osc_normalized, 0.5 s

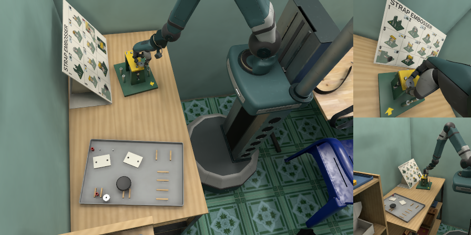R 493 -181 149, 9 12 -99, 80 -60 0, 8, tips 8 30 124, 17 62 126, 7 44 64. Base. Camera 580 617 1083, -17 -46 -87, -97 21 8

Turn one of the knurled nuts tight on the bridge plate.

[-0.007, -0.005, 0.000, 0.150, -0.137, -0.255, 1.00, 0.022, 0.006, -0.004, -0.002, 0.004, 0.006, 0.000, 0.007, -0.010, 0.000, 0.000, 0.000]
